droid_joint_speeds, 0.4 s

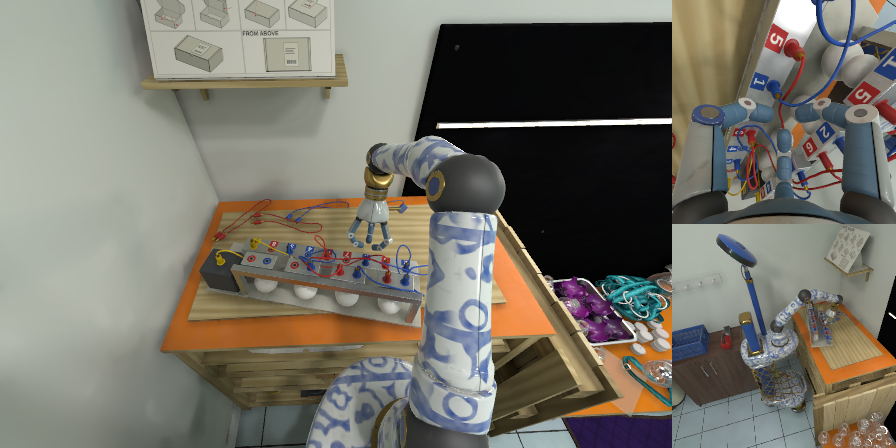R joints 13 40 20 83 -5 79 -156, 505 31 1000, -35 11 -93, -89 26 37, 27, tips 0 -21 133, 19 11 133, -18 11 132. Torso joints 571. Base. Head -3 46. Camera 20 147 1597, 70 -4 -72, -5 -100 0

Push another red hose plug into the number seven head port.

[-0.05, 0.00, 0.03, -0.39, 0.01, 0.38, 0.03, 0.82, 0.000, 0.000, 0.000, 0.000, 0.000, 0.000, 0.000, 0.000, 0.000, 0.000, 0.000, 0.000, 0.000, 0.00, 0.00]
